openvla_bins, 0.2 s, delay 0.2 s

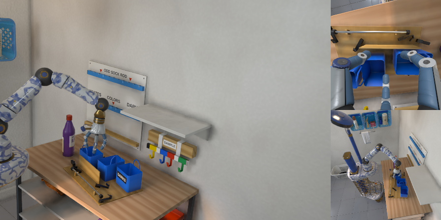R -395 211 1800, -21 96 21, -19 -25 95, 77, tips 0 -47 147, 40 23 147, -40 23 147. Base. Camera 1759, 11 -95 -30

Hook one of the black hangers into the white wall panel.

100 117 135 142 86 113 81 128 133 128 124 126 128 132 126 128 128 128 128
